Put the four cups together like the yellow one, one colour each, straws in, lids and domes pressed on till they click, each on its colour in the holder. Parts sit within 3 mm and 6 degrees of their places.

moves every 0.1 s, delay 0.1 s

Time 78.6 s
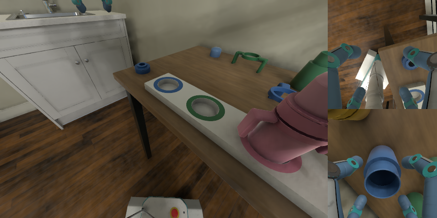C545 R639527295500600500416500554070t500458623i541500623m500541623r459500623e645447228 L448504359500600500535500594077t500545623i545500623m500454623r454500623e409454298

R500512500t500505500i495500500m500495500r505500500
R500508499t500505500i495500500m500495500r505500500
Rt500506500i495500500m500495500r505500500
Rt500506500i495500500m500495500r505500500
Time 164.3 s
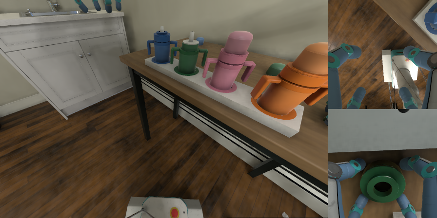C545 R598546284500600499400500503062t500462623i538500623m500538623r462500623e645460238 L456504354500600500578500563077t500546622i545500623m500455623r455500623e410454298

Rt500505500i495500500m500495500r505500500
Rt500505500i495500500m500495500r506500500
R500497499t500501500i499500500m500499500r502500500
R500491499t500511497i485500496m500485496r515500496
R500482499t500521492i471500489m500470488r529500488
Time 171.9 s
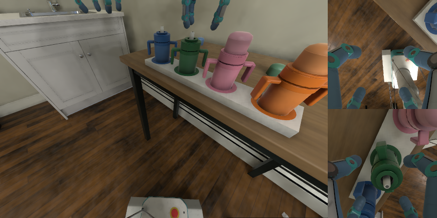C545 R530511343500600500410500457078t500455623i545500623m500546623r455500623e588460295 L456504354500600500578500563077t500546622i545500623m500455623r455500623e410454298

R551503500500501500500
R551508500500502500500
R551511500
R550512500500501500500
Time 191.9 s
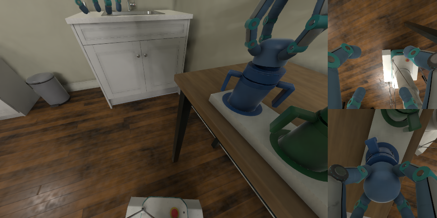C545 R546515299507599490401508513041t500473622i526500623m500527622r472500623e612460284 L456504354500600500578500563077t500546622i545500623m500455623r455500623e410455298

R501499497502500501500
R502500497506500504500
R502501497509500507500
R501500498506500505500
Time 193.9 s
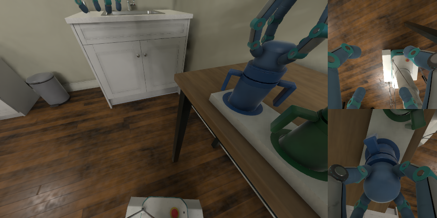C545 R547515299500600499401500514041t500473622i526500623m500527622r472500623e617459280 L456504354500600500578500563077t500546622i545500623m500455623r455500623e410454298

hold
hold
R500501499t500519492i471500485m500472486r529500486
R500503499t500507498i489500497m500490497r511500497
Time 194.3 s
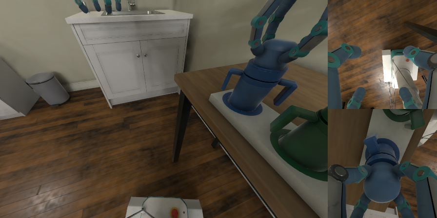C545 R547515299500600499401500514041t500473622i526500623m500527622r472500623e617459280 L456504354500600500578500563077t500546622i545500623m500455623r455500623e410454298

R500502499t500499500i501500500m500501500r499500500
Rt500498500i502500500m500502500r498500500
R500499499t500497500i502500500m500502500r497500500
R500497499t500496500i503500500m500503500r497500500
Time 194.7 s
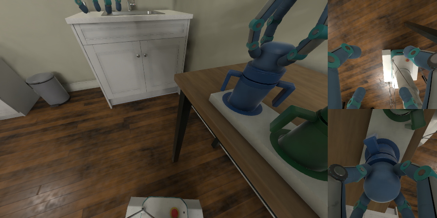C545 R547516299500600499401500514046t500470623i529500623m500530623r470500623e617459280 L456504354500600500578500563077t500546622i545500623m500455623r455500623e410454298

R500487499t500487500i515500500m500513500r488500500
R500475499501500500500t500481500i521500499m500519500r482500500
R500463499t500485500i518500499
R500456499t500491500i510500500
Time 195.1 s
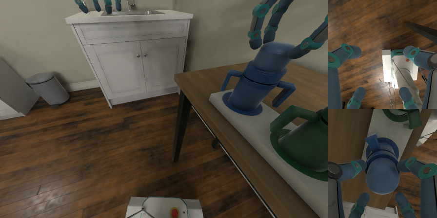C545 R547509299500600500401500514073t500456623i543500623m500542623r458500623e617454280 L456504354500600500578500563077t500546622i545500623m500455623r455500623e410454298

R500460499i504500500m500505500
R500472499r498500500
R500485499
hold
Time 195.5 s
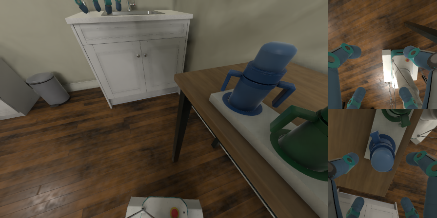C545 R547494299500600500401500514086t500451623i549500623m500549623r451500623e616448279 L456504354500600500578500563077t500546622i545500623m500455623r455500623e410454298

hold
hold
hold
hold
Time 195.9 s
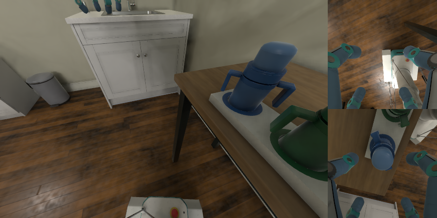C545 R547494299500600500401500514086t500450623i550500623m500550623r451500623e616448279 L456504354500600500578500563077t500546622i545500623m500455623r455500623e410454298

hold
hold
hold
hold
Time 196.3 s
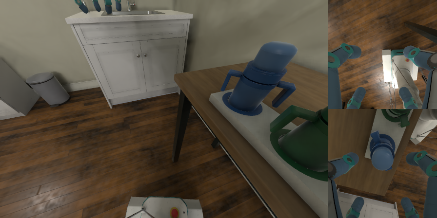C545 R547494299500600500401500514086t500450623i550500623m500550623r451500623e616448279 L456504354500600500578500563077t500546622i545500623m500455623r455500623e410454298

hold
hold
hold
hold
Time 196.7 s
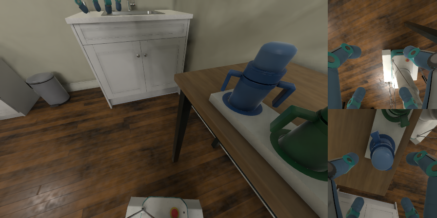C545 R547494299500600500401500514086t500450623i550500623m500550623r451500623e616448279 L456504354500600500578500563077t500546622i545500623m500455623r455500623e410454298

hold
hold
hold
hold
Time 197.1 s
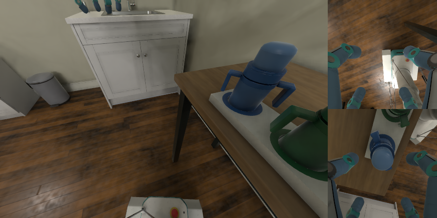C545 R547494299500600500401500514086t500450623i550500623m500550623r451500623e616448279 L456504354500600500578500563077t500546622i545500623m500455623r455500623e410454298

hold
hold
hold
hold
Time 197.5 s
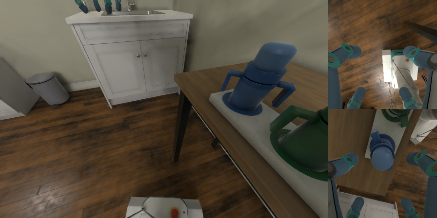C545 R547494299500600500401500514086t500450623i550500623m500550623r451500623e616448279 L456504354500600500578500563077t500546622i545500623m500455623r455500623e410454298

done
